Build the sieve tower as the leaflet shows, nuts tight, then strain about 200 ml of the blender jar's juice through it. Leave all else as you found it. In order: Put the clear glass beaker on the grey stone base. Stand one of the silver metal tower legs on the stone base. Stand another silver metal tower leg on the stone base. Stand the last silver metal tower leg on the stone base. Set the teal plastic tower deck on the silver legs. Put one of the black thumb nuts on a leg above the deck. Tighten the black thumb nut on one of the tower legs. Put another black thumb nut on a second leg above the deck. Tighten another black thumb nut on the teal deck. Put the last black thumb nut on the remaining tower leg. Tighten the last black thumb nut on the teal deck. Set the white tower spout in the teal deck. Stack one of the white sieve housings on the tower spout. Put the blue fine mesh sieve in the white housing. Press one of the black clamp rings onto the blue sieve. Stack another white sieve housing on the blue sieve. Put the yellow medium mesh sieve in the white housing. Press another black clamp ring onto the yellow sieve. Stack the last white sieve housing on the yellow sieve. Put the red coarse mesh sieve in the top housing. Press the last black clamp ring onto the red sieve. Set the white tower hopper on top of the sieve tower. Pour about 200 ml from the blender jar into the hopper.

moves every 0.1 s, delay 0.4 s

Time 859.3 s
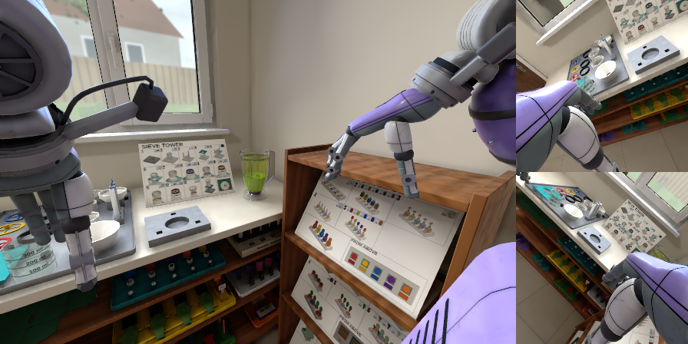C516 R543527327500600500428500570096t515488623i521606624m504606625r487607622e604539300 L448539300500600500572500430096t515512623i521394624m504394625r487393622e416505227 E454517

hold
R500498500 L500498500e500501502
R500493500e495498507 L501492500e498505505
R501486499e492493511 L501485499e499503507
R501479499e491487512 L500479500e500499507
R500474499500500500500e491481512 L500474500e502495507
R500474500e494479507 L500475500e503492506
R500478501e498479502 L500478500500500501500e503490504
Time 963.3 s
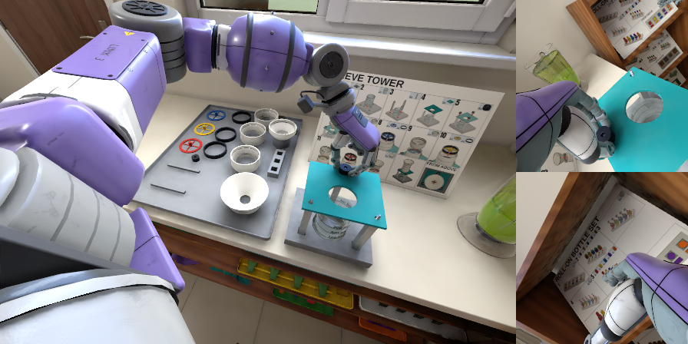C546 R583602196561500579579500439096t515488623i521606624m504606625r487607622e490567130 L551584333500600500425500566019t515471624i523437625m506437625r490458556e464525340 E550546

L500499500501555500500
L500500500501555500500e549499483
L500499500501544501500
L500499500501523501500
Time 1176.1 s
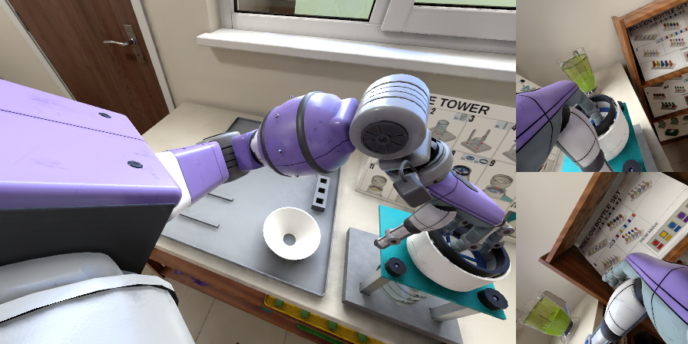C546 R583601196561500579579500439096t515488623i521606624m504606625r487607622e490566129 L565574281510597479402513516092t516526617i521452621m503387623r487444622e483571327 E550546

Li500494502m499494498
Lm497494498r501497500
Li500494502m496494498r500495501
Li501494502m496494498r500495502
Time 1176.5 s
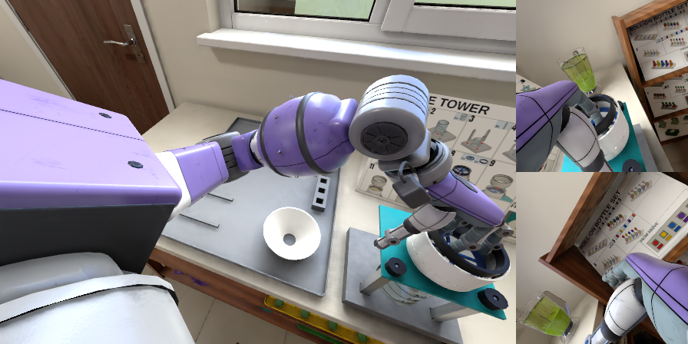C546 R583601196561500579579500439096t515488623i521606624m504606625r487607622e490566129 L565574281510597480402513516091t516526617i521453621m506388624r487444622e483571327 E550546

Li501494502r499496502
Lm497494498r499498501
Lm498494498r499499501
Lm499494498r499500501
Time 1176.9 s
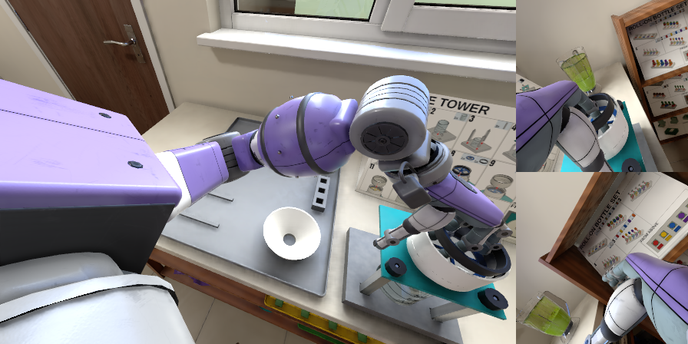C546 R583601196561500579579500439096t515488623i521606624m504606625r487607622e490566129 L565574281509597480402513516095t516526617i521446624m504386624r488442620e483571327 E550546

Lm501494498r499501501
Lm502494498r500502500
Lm503494498r500502500
Lr501501501
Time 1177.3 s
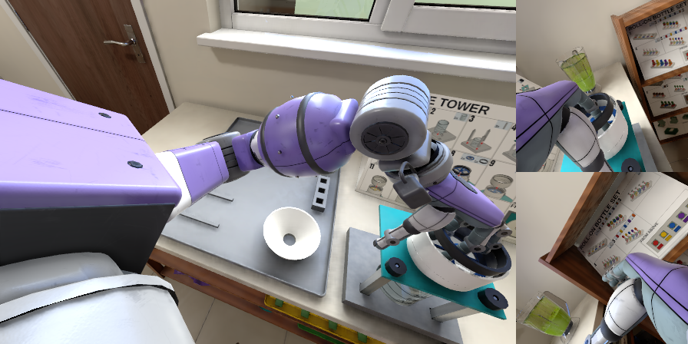C546 R583601196561500579579500439096t515488623i521606624m504606625r487607622e490567129 L565574280509597480402513516096t516526617i522441625m503386624r487442621e483571327 E550546

Lm502490497r501499502
L502502499502500502500m501489497r501496503
L503499497504500502500m499488496r500493504
L504495497504501501500m497486495r499490504
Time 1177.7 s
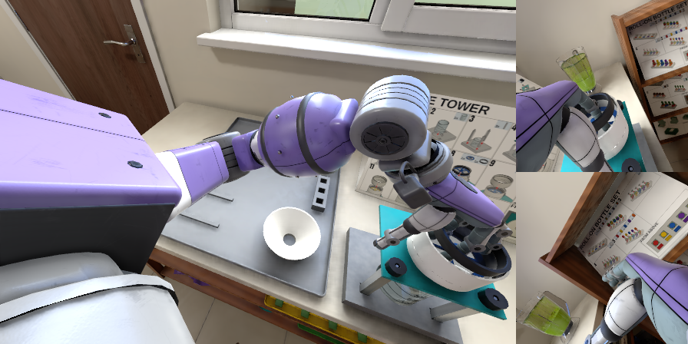C546 R583601196561500579579500439096t515488623i521606624m504606625r487607622e490566129 L565574281509597480402513516096t516526617i522441625m505386624r487444620e483571327 E550546

L503491498m496485494r497489503
L502488499m497487494r496491501
L501487499m499496497r498499499
L500490500i499501500m501505501r501506498
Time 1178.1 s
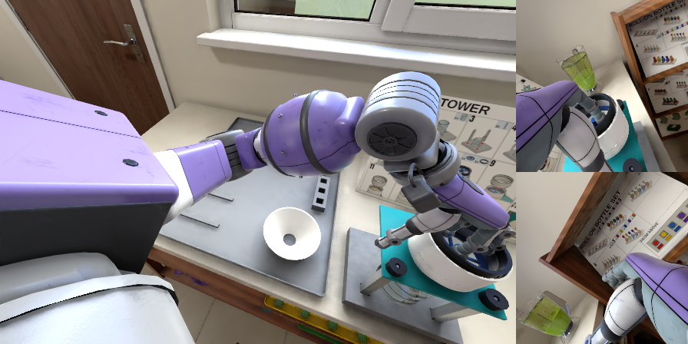C546 R583601196561500579579500439096t515488623i521606624m504606625r487607622e490566129 L565573280508598484402511516096t516526617i522441625m505383624r488442623e485570327 E550546

Li499502500m501505501r503512496
Li499502500r504515494
Li500501500r501506498
Li501500500r500498501
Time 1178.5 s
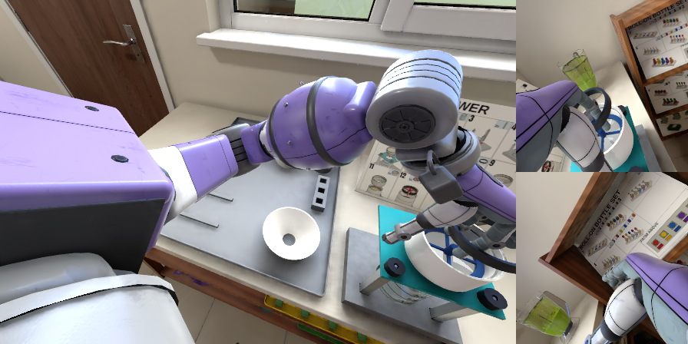C546 R582601196561500579579500439096t515488623i521606624m504606625r487607622e490566129 L566569280508598485402510517096t516526617i522440625m502373619r485434624e488567327 E550546

Li501499500m501502501r498492504
Lm501518505
Lr499498501
Lm500518504r500501499
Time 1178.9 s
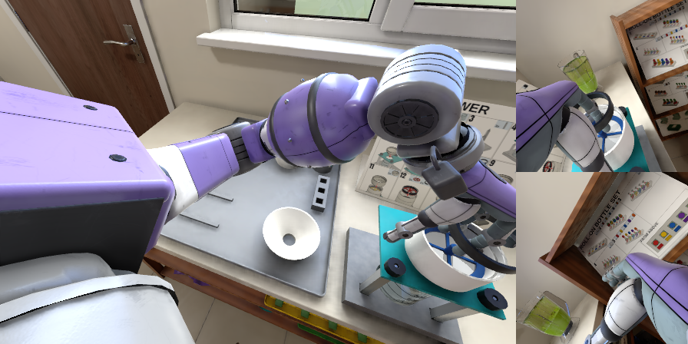C546 R582601196561500579579500439096t515488623i521606624m504606625r487607622e490566129 L566568280508598484402510517096t516526617i521442626m503378621r488446620e488566327 E550546

Li499500500m500513501
Lm500510500r501500499
Lm500506499
hold
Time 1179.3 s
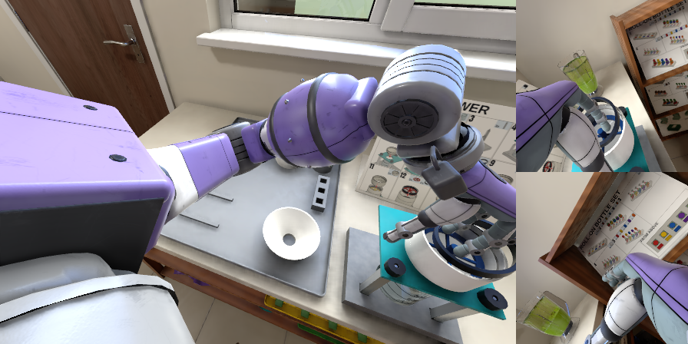C546 R582601196561500579579500439096t515488623i521606624m504606625r487607622e490566129 L566568280508598484402510517094t516526617i522441626m504394625r487440623e488566327 E550546

hold
hold
L499499500
L499499500500499499500
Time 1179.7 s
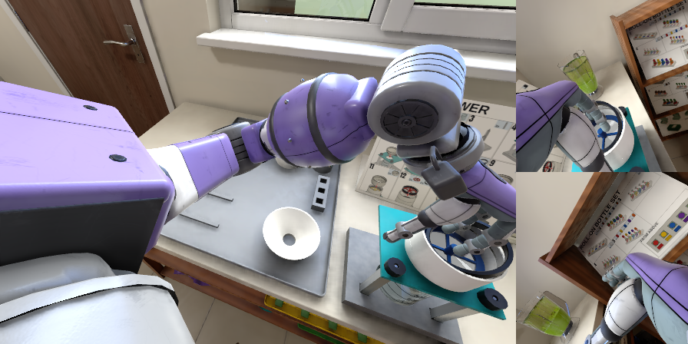C546 R582601196561500579579500439096t515488623i521606624m504606625r487607622e490566129 L566568280508598484402510517088t516526617i521441626m504406625r488441622e488566327 E550546

L499501500
L500504500
L500505500
L500505500
